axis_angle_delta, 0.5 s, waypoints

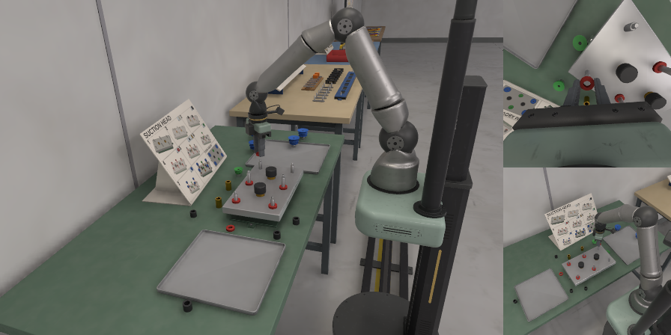R 513 -8 131, 0 -1 -100, -72 70 0, 26. Base. Camera 60 1218 700, 33 -84 -44, -94 -35 -5

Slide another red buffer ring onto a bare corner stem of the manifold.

position: -0.1 0.0 -2.6; gripper: 0.0
base: 0.0 0.0 0.0
